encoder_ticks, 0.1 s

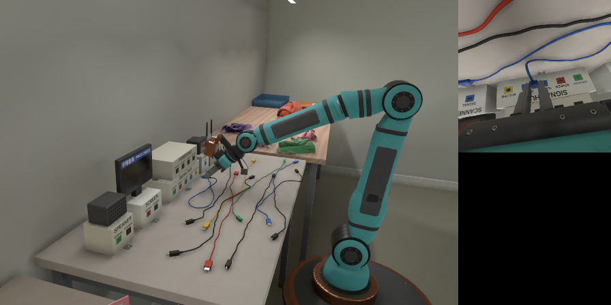R joints -21 -12 129 9 18 -11, 608 220 68, 64 30 -70, -41 91 1, 15. Camera -219 1263 602, 54 -78 -31, -81 -58 4
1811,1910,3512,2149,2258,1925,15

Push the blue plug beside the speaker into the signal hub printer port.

1824,1944,3503,2009,2231,2094,0
